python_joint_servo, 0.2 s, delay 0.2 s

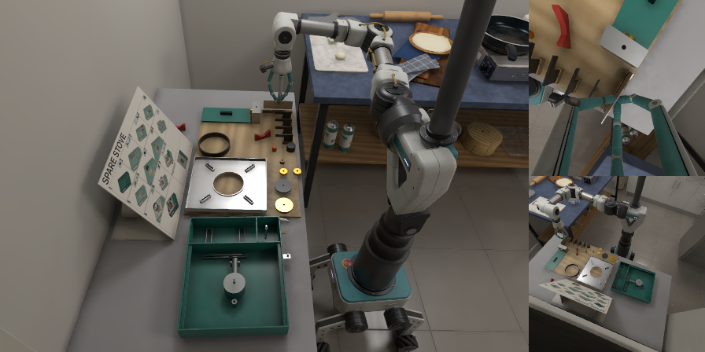R joints 97 105 -81 104 -88 97 -86, 354 -560 69, 0 0 -100, -9 -100 0, 0, tips 0 -7 199, 3 3 199, -5 3 198. Torso joints 226. Base. Camera 553 634 963, -9 -66 -75, -100 9 4
arm.servo_j([1.699, 1.836, -1.408, 1.816, -1.536, 1.690, -1.500])
arm.gripper.move(0.000)
arm.move_thumb(0.000, -0.007, 0.199)
arm.move_index(0.003, 0.003, 0.199)
arm.move_middle(-0.005, 0.003, 0.198)
torso.move(0.226)
base.move(0.000, 0.000, 0.000)

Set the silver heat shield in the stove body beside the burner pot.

arm.servo_j([1.702, 1.832, -1.383, 1.812, -1.530, 1.719, -1.500])
arm.gripper.move(0.026)
arm.move_thumb(0.000, 0.013, 0.191)
arm.move_index(-0.021, -0.013, 0.185)
arm.move_middle(0.017, -0.010, 0.187)
